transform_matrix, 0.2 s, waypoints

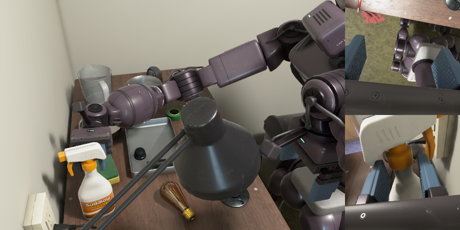R 908 57 157, 8 100 0, 100 -8 0, 42. L 502 265 248, 0 0 -100, 0 -100 0, 94. Camera 827 612 681, -17 -79 -59, -98 21 0
right matrix: 0.002 0.997 0.075 0.908 -0.003 -0.075 0.997 0.057 1.000 -0.002 0.002 0.157; gripper: 0.042
left matrix: 1.000 0.001 0.002 0.502 0.001 -1.000 -0.002 0.265 0.002 0.002 -1.000 0.248; gripper: 0.094

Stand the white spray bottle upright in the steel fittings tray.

right matrix: 0.000 0.997 0.075 0.909 -0.002 -0.075 0.997 0.064 1.000 0.000 0.002 0.157
left matrix: 1.000 0.001 0.001 0.502 0.001 -1.000 -0.002 0.265 0.001 0.002 -1.000 0.248
